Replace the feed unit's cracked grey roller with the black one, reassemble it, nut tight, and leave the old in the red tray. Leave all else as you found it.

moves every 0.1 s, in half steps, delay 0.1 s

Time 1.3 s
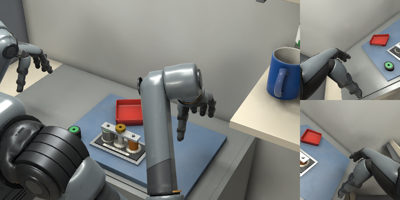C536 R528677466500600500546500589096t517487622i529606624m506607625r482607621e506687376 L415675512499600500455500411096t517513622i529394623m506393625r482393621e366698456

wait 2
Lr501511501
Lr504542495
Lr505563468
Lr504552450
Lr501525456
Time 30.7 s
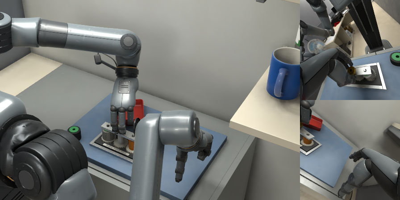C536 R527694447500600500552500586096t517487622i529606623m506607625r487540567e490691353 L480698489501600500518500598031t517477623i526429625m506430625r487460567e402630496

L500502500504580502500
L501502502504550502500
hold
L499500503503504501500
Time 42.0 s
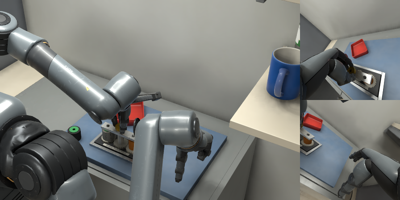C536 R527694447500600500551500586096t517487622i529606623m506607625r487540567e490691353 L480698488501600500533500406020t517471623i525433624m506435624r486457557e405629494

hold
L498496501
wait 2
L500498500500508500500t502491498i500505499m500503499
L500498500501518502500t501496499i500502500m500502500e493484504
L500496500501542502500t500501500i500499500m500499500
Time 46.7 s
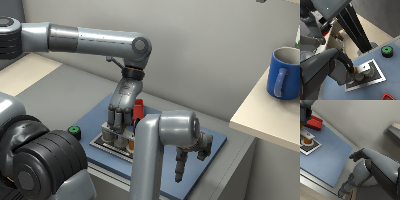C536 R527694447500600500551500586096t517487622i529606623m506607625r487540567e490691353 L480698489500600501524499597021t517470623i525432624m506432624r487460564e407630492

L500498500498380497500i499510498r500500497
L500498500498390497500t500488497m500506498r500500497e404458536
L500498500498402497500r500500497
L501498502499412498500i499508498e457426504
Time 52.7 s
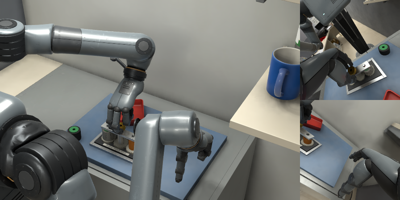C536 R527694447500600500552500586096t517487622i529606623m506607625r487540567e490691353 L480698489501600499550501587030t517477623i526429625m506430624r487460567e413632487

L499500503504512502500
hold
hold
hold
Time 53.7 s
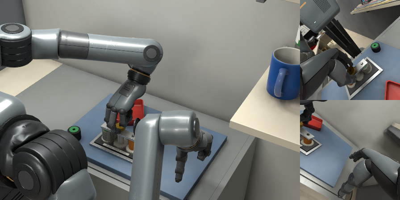C536 R527694447500600500552500586096t517487622i529606623m506607625r487540567e490691353 L480698489500600500563500577030t517477623i526429625m506430624r487460567e417632484

L502500499500494500500t500495500i500505500m500505500
L501500497500482500500t500489500i499511500m500511500e492494510
L499500498499458498500t500494500i500504500m500506500
L501498502501434497500t500499499i500500499m500499499r500500499
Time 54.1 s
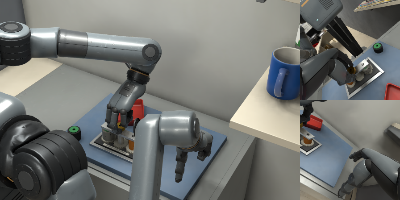C536 R527694447500600500551500586096t517487622i529606623m506607625r487540567e490691353 L480698489499600501555500583021t517472624i525433625m506434625r487460567e416632485

L502500503499408498500t501493497i500502498m500501497r500500497e425492560
L501500502499390498500t501487496i500507498m500505497
L498498501499386498500r500500497e390480562
L497496499498384497500t501488497i499510498m500506499r500500497
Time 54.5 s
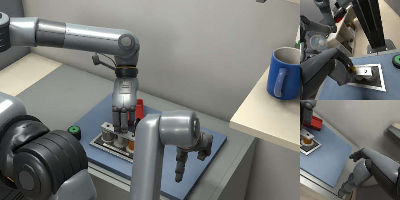C536 R527695447500600500551500586096t517487622i529606623m506607625r487540567e490691353 L480698489500600502488498599020t517469622i525431624m506434623r487460564e400630497

L499496498498388497500i499511498r500500497e402454534
L500496500498396497500t502487496m500507498r500500497
L502496499498422497500m500506498r500500497e462430504
L502496499499454498500
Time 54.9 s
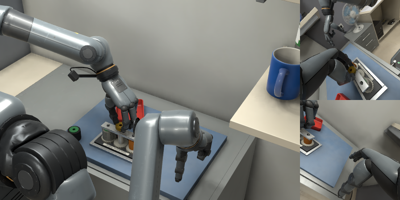C536 R527694447500600500552500586096t517487622i529606623m506607625r487540567e490691353 L479698489499600501421499561019t516470623i525433625m506436624r487460560e380620504

L501498502499470498500t502486496r500499498
L500500500499474498500i499509497m500504498
L499500498500476500500t502491498i499507498m500502499r500499499
L499498498500476500500r500499499
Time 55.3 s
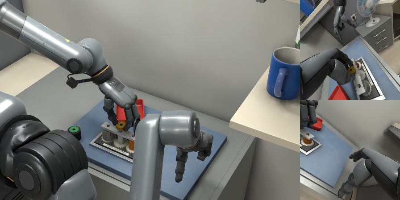C536 R527695447500600500552500586096t517487622i529606623m506607625r487540567e490691353 L480698489500600500409500540019t517470623i525433625m506436624r487459558e379610503

L502498499502474499500r500499499e529430471
L502498499500476500500r500499499e544418458
L498500497498476501500e506480491
L496502498498468501500e461548528
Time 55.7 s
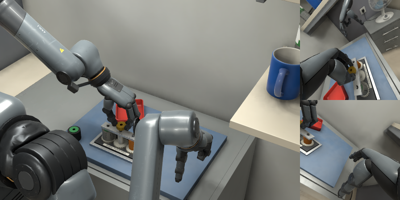C536 R527694447500600500552500586096t517487622i529606623m506607625r487540567e490691353 L480697488500600500403500523020t517471623i525433625m506436624r487458557e385597497

L496502501500458500500t501489497m500503499
L498500504502452499500t502488497i499508498
L501500502499448498500t502486496i499509498m500504499
L504498499499442498500t502485496
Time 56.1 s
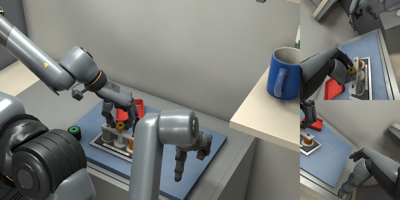C536 R527694447500600500551500586096t517487622i529606623m506607625r487540567e490691353 L479698488499600500400500491020t517470623i525433625m506435624r486458557e377608503

L503500498500420500500i499511497m500506498e517540503
L502500499500398500500
L503498501502386499500e572526485
L504498499502384499500
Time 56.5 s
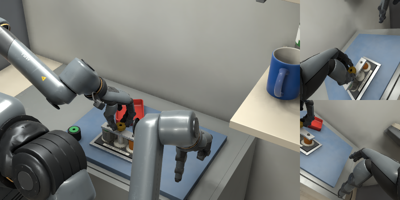C536 R527694447500600500551500586096t517487622i529606623m506607625r487540567e490691353 L480697488500600499427500432019t517471623i525433625m506436624r486458557e379618504

L504498499500384500500e590528469
Re499500498 L502498499501390502500
L502498499501410502500
L502498499501432502500
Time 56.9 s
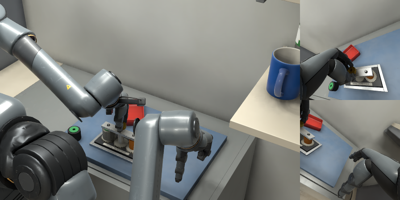C536 R527694447500600500552500586096t517487622i529606623m506607625r487540567e490692353 L480697488501600500501500400019t517471623i525434625m506436624r486458557e397624498

L499498498499454503500
L499496498500474500500
L499496498500488500500t502486496i499508498m500503499
L500498500500496500500t502489497i499507498m500502500
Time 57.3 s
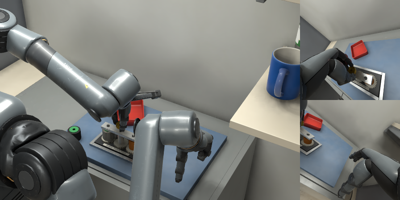C536 R527695447500600500552500586096t517487622i529606623m506607625r487540567e490691353 L480696488501600500531500405019t517471623i525434625m506436624r486458557e405627494

hold
hold
Rt500503501i500497501m500497500 L494494506500512500500m500503499
R497500502t500508502i499492501m500491500 L488490518500528500500
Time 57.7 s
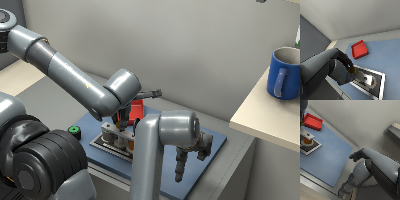C536 R527694447500600500552500586096t517487622i529606624m506607625r487540567e490691353 L480696488500600500531500405020t517471623i525433625m506436625r486458557e405628494

R484498513t500512502i499489501m500488500 L473490542500546500500
R470498527t500511501i499488500m500488500 L460494563500562500500t502488497i499508498e405468545
R452498544t500511500i499490500m500489500 L452498573498570501500t502486496i499509498m500504498e386462542
R437498557t500510501i500496501m500495500r500500499 L451498571498574501500t502485496i499510498m500505498
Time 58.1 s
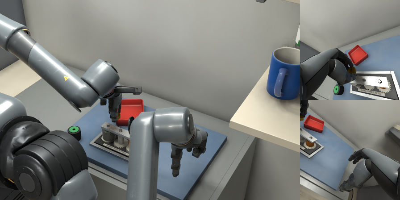C536 R523695451500600500552500586077t517500624i528592625m506594625r487540567e491692355 L474695498500600500493500400020t517471623i525433625m506436625r486458557e392623501

R429498562t500499500i500499500m500499500r500501500 L455498569500576500500t503484495i499510497
R427498563t500501500i500499500m500498500 L455500566500576500500
R428498565t500512500i500494500m500493500r500500499 L458500567499574498500i499511497e396480500
R426498566503500501500t500498499i500500499m500498500r500499500 L458506567499574498500e413478493
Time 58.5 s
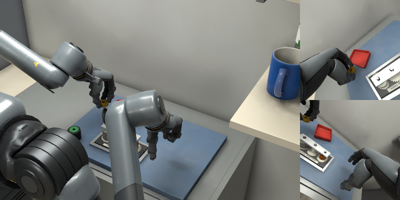C536 R508694465500600500552500586068t517504624i527589625m506589625r487541567e494694366 L464695513499600500440500420019t517470623i525433625m506436624r486458557e366618506

R426498566t500499500i500500499m500499500 L465528555500560500500
R426498566t500495499i500502500m500503500r500500501 L473552542500542500500
R430500564 L487568523499522498500
R435502561m500501500 L496572508
